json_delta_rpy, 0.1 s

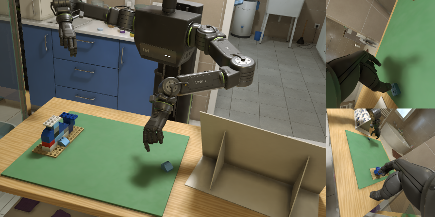R 439 -242 267, 0 0 -100, 61 79 0, 53, tips 13 6 104, 20 72 106, 6 72 105, -8 34 55, -18 33 50. L 609 266 97, 5 25 -97, -98 18 0, 36, tips 13 -6 104, 12 -72 105, 5 -36 62, -8 -34 55, -18 -33 50. Base. Camera 1452 679 742, -80 -37 -47, -47 88 9

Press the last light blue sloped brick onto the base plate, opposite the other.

{"left": {"position": {"x": -2.4, "y": 8.8, "z": -8.5}, "rotation": {"roll": 1.6, "pitch": -0.6, "yaw": -1.5}}}
